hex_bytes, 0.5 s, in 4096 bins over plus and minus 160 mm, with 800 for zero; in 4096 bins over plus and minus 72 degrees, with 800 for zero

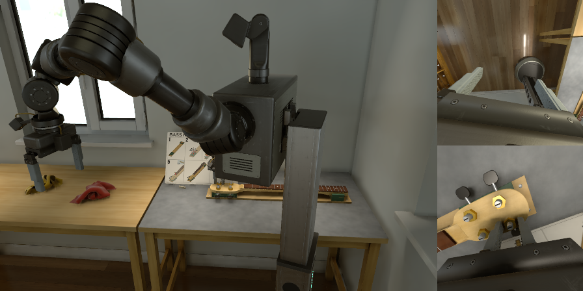R -15 826 1505, 0 100 0, -96 0 29, 32. L -403 360 706, 0 100 0, 39 0 92, 110. Base. Camera 1692, -1 38 93, 100 2 0

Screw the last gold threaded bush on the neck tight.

7FE7FA7FA7FF7FF941FFE800800800800800800000800800800
